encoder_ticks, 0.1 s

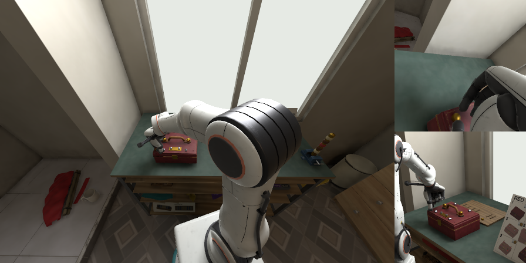R joints -19 4 121 1 22 -17, 573 206 107, -1 -3 -100, 91 42 -2, 9, tips 24 45 155, 25 88 156, 9 63 100, -14 57 89, -31 55 81. Torso joints 496. Base. Camera 21 132 708, 70 -22 -67, -30 -95 0
1832,2098,3422,2058,2299,1854,9,24,45,155,25,88,156,9,63,100,-14,57,89,-31,55,81,496,0,0,2048

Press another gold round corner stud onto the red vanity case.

1841,2081,3390,2043,2356,1834,8,24,45,155,25,88,156,9,62,104,-14,57,92,-30,56,82,496,0,0,2048
